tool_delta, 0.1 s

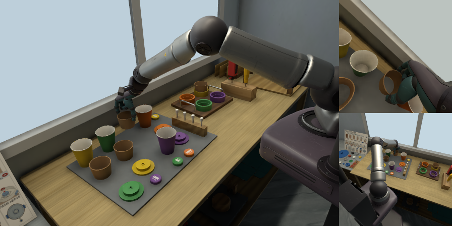R -217 526 928, -1 100 0, -83 0 56, 47, tips 15 4 125, 15 88 126, 6 44 66, -9 40 58, -21 40 53. Base. Camera 645, -3 49 87, 100 5 0

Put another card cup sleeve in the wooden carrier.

R469495444500500504485t501510500i500491500m500500498r499501499l500500499 B500500500
